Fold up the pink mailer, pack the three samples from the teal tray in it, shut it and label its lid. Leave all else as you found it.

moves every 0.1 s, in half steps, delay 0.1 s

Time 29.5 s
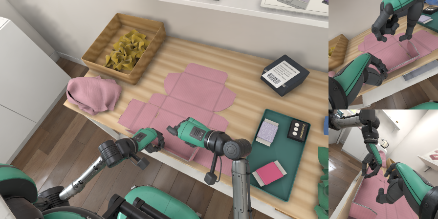C561 R482664304460588524424453546023t517520607i517573608m506544574r490541566l478540560e516658206 L461679300522597489453501412000t516458622i522445624m507444624r490457556l478458551e368669252

hold
hold
hold
R498502502
hold
hold
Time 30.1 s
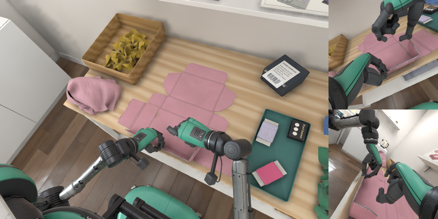C561 R482665304460588524424453546023t517521607i517573608m506544574r490541566l478540560e515658206 L461679300522597489453501412000t516458622i522445624m507444624r490457556l478458551e368669252

R506500499
R529498485500506502500t500498500i500503500
R555496468502512504500i499503500
R568494456502514504500t499495500i499505500
R572494456502514504500t499498500i499502500
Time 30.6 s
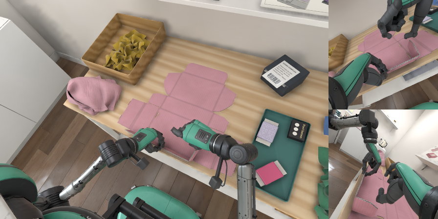C561 R490664300460588527428452549025t517519607i516576608m506544574r490541566l478540560e517658198 L461679300522597489453501412000t516458622i522445624m507444624r490457556l478458551e368669252

R572494458502514504500t499495503i499504503
R570494460502516504500t500498501i500502501 L500504500
R570498462502516504500t499495505i499505506 L500492498e498500520
R571502464502514504500i499503504 L500476498e498498538
R567508469503512506500t499495508i499505508 L500464500e506498536
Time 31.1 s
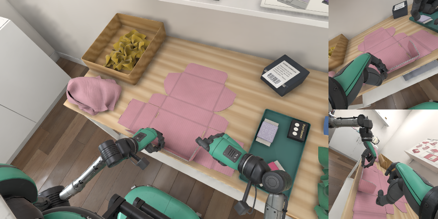C561 R508663289461585535437448557034t515513610i515582612m506544574r490541566l478540560e518656185 L460678300521597489453500412000t516457622i522445624m507444624r490457556l478458551e368668255

R566514475505510506500t500498503i500502503 L500460502t505468481m498514493
R564522481504510504500t500496507i500505508 L500460500
R561530485502510504500t500497504i500501503 L500460500
R547538489502508502500t500495507i500504506 L500460500m499515492e517498528
R533546492502506502500 L500462500e516496533
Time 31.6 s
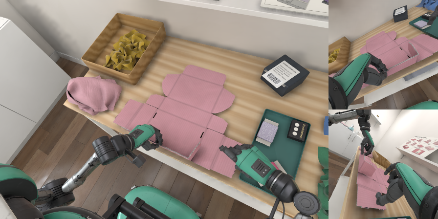C561 R525668284461582542445443561043t515507619i514587621m506544574r490541566l478540560e517656182 L461668300521597489453500412000t516456622i522444624m505444624r490457556l478458551e372668261

R518556498 L500476500
R502560502
R485540508 Lm502516491
R469514515
R462500520
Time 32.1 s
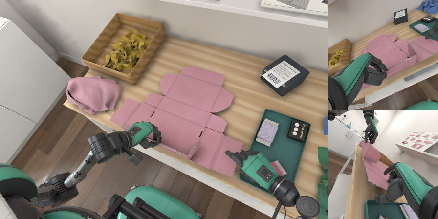C561 R526680284461582543446442561047t515505623i515590624m506544574r490541566l478540560e513658183 L461664300521597489453500412000t516456622i522444624m507444624r490457556l478458551e374668263

R462498520 L498504500m496513493
R475498513 L500520500
R490498505 L500540500
L500550500m499515492
R494498503t501501501 L500552500
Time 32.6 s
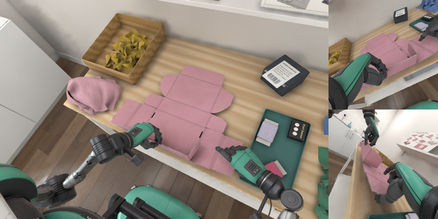C561 R520680287462582543446443561048t514504623i515590624m506544574r490541566l478540560e512659184 L461669300521597488453500412000t516456622i522444624m506444624r490457556l478458551e369668261

R473492513 L500552500
R450484526 L500550500
R437474533t500502500 L500532498
R439464533t501502500
R445456530
